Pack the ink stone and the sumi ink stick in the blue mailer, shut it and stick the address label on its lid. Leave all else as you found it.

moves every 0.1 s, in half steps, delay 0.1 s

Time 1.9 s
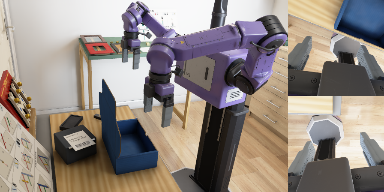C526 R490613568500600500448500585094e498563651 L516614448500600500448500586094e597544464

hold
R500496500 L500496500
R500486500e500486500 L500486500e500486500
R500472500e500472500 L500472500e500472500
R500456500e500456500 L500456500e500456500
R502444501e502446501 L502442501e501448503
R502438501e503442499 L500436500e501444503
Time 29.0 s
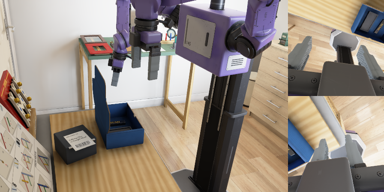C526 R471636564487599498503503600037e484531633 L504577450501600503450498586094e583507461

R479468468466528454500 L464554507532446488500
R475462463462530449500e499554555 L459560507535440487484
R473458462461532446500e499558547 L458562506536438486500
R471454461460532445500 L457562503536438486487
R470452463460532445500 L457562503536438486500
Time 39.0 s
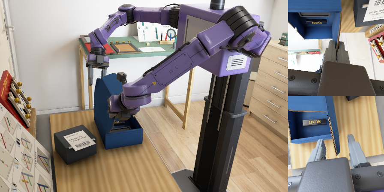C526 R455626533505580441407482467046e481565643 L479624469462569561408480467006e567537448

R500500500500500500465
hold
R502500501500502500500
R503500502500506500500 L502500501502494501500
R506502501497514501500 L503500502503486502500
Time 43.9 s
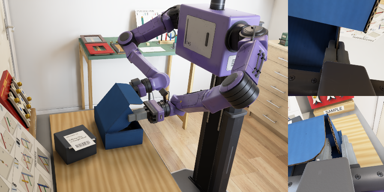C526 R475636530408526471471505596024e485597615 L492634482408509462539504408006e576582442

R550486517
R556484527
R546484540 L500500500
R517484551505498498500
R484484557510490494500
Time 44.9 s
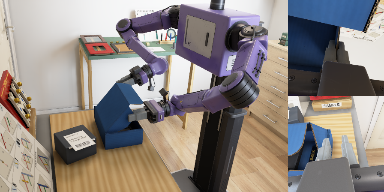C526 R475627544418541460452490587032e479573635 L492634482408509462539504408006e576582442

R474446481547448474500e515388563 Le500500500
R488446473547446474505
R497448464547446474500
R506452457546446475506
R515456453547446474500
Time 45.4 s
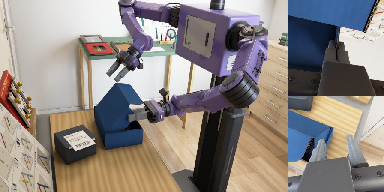C526 R470617539445569453422477558049e481552642 L492634482408509461539504408006e576582442

R521462450547446474505
R527468448547446474500e489446425
R532478447547446474500e488460408
R538488445547446474500e487472396
R543498444547446474500e490482384
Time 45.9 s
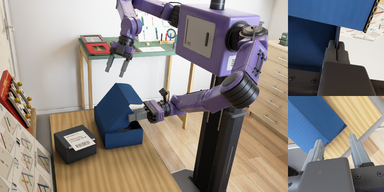C526 R475610529476591466403480516054e479541627 L492634482408509461539504408006e576582442

R546508443547448474500e494494373
R545520445546450475500e499508371
R543534448542454478500
R535544458533462482500
R525556473523474488500
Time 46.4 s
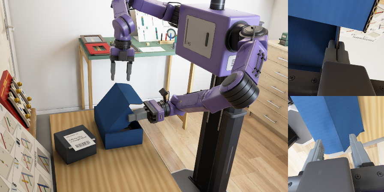C526 R483613517500600494403499476054e479542601 L492634482408509462539504408006e576582442

R514556487513486493500
R506546497
R502530501501498498500
R499516502
hold
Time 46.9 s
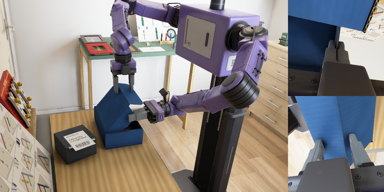C526 R486622515505600502406505468054e479546595 L492634482408509461539504408006e576582442

hold
hold
hold
L497500501500500500518
hold
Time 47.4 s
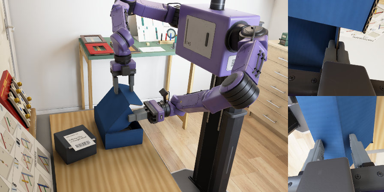C526 R486623514505600502406505467054e479546595 L492634482408509461539504408006e576583442

hold
L500500500
L502500501
L510498503
L521498507
L541496516
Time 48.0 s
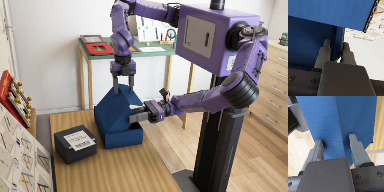C526 R486623515505600502406505467054e479547595 L493634482408509461539504408024e576583442

L556496522
L563494510
L560494490
L549492459
L538490437
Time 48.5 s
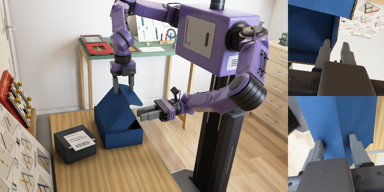C526 R486623515505600502406505468054e479547595 L505633482408509462539504408024e583582439

L530482423
L526474425
L521476438
L515480458
L508488477
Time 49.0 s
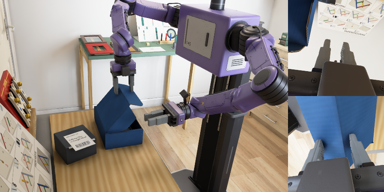C526 R486623515505600502406505468054e479547595 L510629468408509462539504408024e598573434

hold
hold
L500500500
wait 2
L487500499504502493500
L470498497509504484500
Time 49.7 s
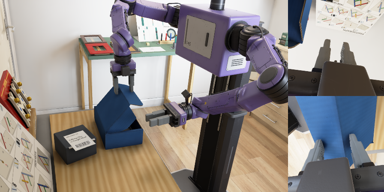C526 R486623515505600502406505468054e479547595 L510628467408510462539504408024e600572433

L439496493515506469500
L416496494523510455500
L398498502529512445500e462436499
Re498508503 L392500513534514439503e441432503
L393504522536512436500e417430517
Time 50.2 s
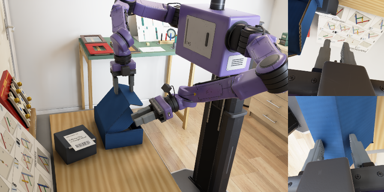C526 R486623515505600502406505468054e479547595 L493628466414542471535507406027e593562433

L396506533536512436500
L401510545536512436500
L406514553535512437500e384452552
R502504501499500502500 L410520562535512437500
R503506502498500503500 L411528572536512440503
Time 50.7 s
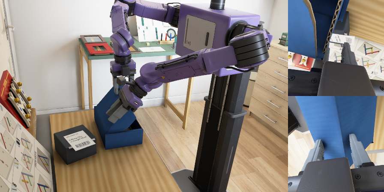C526 R486623515505600502406505468054e479547595 L472631474441581492532514406027e570550442

R507512504497500510500 L415538581536512440500
R510518506495500513500 L419546587535512442500
R513522505496500516500 L429554589532512447500
R512522507496500516500 L440560586528512454500
R513522505496498516500 L454558573523508463500
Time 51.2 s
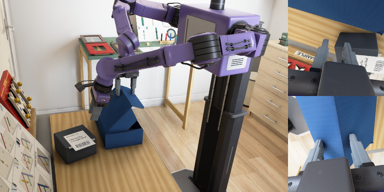C526 R488626515496600499406495468054e479546595 L455641491478596516531523408030e545560464

R513522505493500517500 L469550556516506472500
R513520505494500515500 L481536538510502483500
R511516504496500511500
R508512502 L495508504
L498502499500500500500
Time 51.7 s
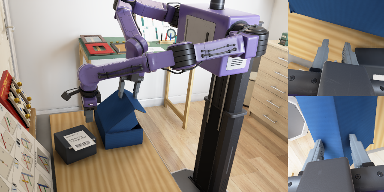C526 R490630516486599495407485468054e479545595 L451648499492597524532526409030e536571482

R503502499499500502500
hold
hold
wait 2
L501500498
L503502499
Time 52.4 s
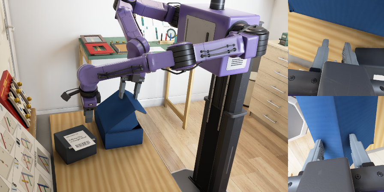C526 R490630516485599495407484468054e479545595 L451648499492597524532526409030e536571483

L506506501
L511514504
R502500501 L518524508
R500502500 L525530509
R500502500498500503500 L527528509
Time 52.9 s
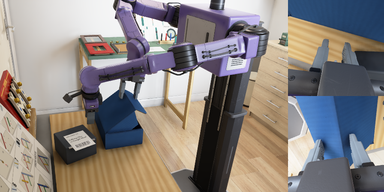C526 R490630516485599495407484468054e479545595 L453651500492597524532525409030e537572479

R496506500496500511496 L526520510
R492510498492500523500e504494493 L521512507
R490514497490500531500e505496487 L513506505
R489516496488500534500 L508502502
R489518496488500534500
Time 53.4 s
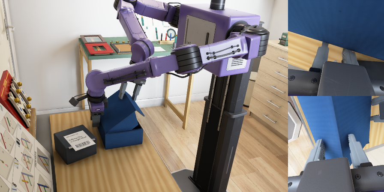C526 R489632516470595489410468469050e480544593 L457654501492597524532525409030e539571474

R486520497490500531500
R487522495492500526500
R487524495494500519500
R490526497495500513500
R494526499
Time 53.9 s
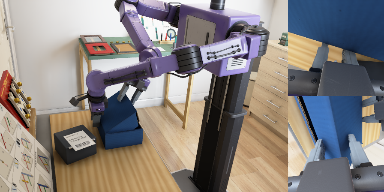C526 R487636515454587484417451472050e482544588 L458654501492597524532526409030e539571474

R497528501
R501528503
R503526502
R505522503
R509520505501502498503e498518495
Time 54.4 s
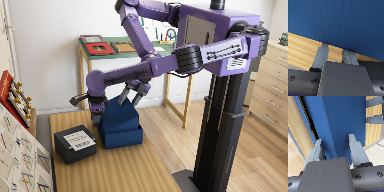C526 R488641515452586483418450472051e482546586 L458654501492597524532526409030e539571474

R515516506
R521514507500500500506
R528514511
R528516511501500498509
R519522506
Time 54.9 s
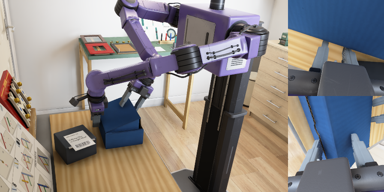C526 R491644517452586483418449472070e483548585 L458654502492597524532526409030e539571474

R510526503 L500500500
R503530499
R500530500
R500530500
R500526500
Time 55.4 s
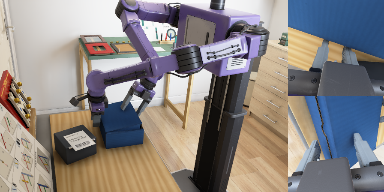C526 R493649517453586484418450472070e483551583 L458654502492597524532526409030e539571474

R500522500e500518496
R500516500e497518501
R500514500e496516503
Re501506498
hold
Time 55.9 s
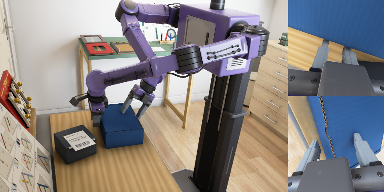C526 R493652517453586484418450472070e483553582 L458654502492597524532526409030e539571474

hold
hold
hold
R505492503 L498490499
R510478506 L497476498500502500500
R517454510502500497500e496470516 L492452493497504501500
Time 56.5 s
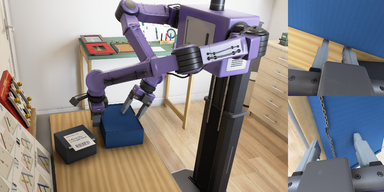C526 R493651518453587484418450472070e483552582 L457653501492597524532526409030e539570474

R518436513503500490474e493460528 L492436489494508503500
R495430518507502479500e482462556 L497434477483518506500
R460440519512502466460 L504444465470530508503
R418456516513504457468 L511458449459542511500
R387474512514504455475e472518586 L515470437454550513504
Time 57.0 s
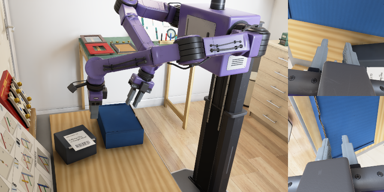C526 R490639521467594490411466470012e480546594 L457641496490599511516513402033e540560471

R372486511514504455500e478538563 L519478426451552514500
R375494510512502458500 L523482419449554513505
R398496509510502466500 L526488414448554514500
R428496505507500476500 L528492413448554514504
R460496502503500486500 L528498413450552515500
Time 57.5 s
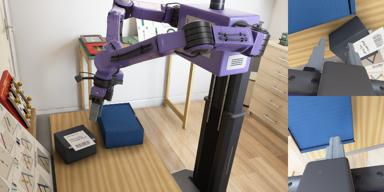C526 R466637523495600498404494471000e476553602 L461637479477596481478476405046e546548464

L529502415451552514504
L526508421451552514500
L525514427449552513500
L522522441450552515500
L518528455453550515500
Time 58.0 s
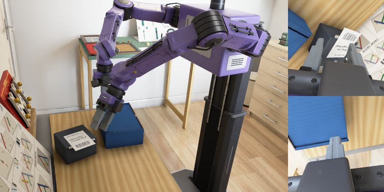C526 R464637523498600499404497471000e476553602 L467639463457581461451443434050e551541460

L513528473462540511500
L508524486473530508500
hold
L502508497
hold
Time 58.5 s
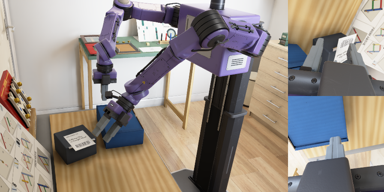C526 R464637523497600499404497471000e476553602 L468644459444571457444429457050e551542459

hold
hold
L497500498
L491500495
L483500490
L475498484
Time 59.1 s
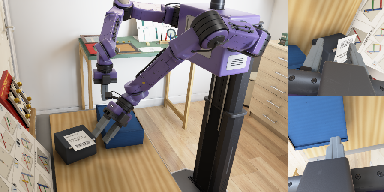C526 R464637523497600499404497471000e476553602 L467644458444571457444430457050e551543460

L467498477
L461498471
L465500473
L473500478
L485498487
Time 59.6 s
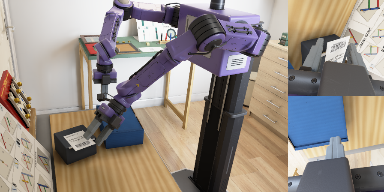C526 R464637523497600499404497471000e476553602 L460644453444571457444430457050e549546460

hold
hold
hold
hold
L500500500500500500460
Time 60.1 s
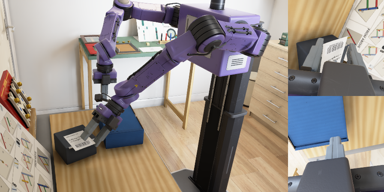C526 R464637523497600499404497471000e476553602 L460644452444571457444430457050e549546460

L500500500500500500460
L497498498499500502460
hold
L492502498
hold
